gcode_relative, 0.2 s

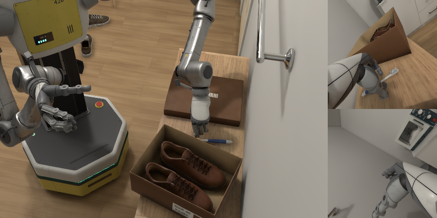R 616 -109 443, 68 71 17, 72 -70 3, 104, tips 9 -10 133, 25 112 135, 7 113 135, -11 113 131. L 625 312 37, 8 7 -99, -81 59 -2, 12, tips 16 -31 123, 18 -71 124, 7 -47 80, -11 -43 71. Camera 1245 -277 1126, -54 38 -75, 56 83 2

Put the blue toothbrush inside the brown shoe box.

T1 G91 G1 X0.5 Y-0.3 Z-0.4
T2 G91 G1 X13.1 Y6.5 Z-13.7 A0.0 B0.0 C-0.2 S12.0
